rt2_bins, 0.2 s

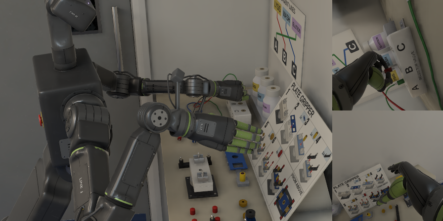R 370 -392 345, 67 51 -54, 63 -77 5, 96, tips 15 -12 123, 21 106 124, 4 106 125, -13 107 122, -28 104 102. L 677 269 87, 71 61 -35, -66 76 0, 2, tips 18 -35 106, 18 -58 108, 6 -45 63, -10 -43 56, -22 -42 51. Base. Camera -58 -1398 967, 22 86 -46, 96 -28 -6

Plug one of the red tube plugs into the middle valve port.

0 128 128 128 128 128 128 0 128 128 128 128 128 128 128 128 128 128 128 128 128 128 128 128 128 128 128 128 128 255 128 128 128 128 128 128 128 128 128 128 128 128 128 128 128 128 128 128
